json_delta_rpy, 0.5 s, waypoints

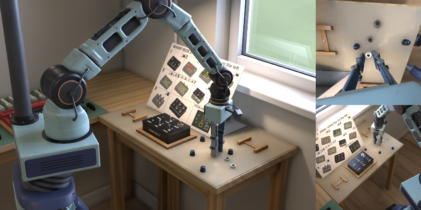R 562 41 826, 1 1 -100, -81 -59 -1, 28. Base. Camera -163 -1256 1650, 33 85 -41, 93 -36 0

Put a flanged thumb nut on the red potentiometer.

{"arm": {"position": {"x": 0.0, "y": -0.5, "z": 0.2}, "rotation": {"roll": 0.0, "pitch": -0.1, "yaw": 0.0}, "grip": 0.07}, "base": {"forward": 0.1, "left": 0.1, "turn_left": 0.0}}
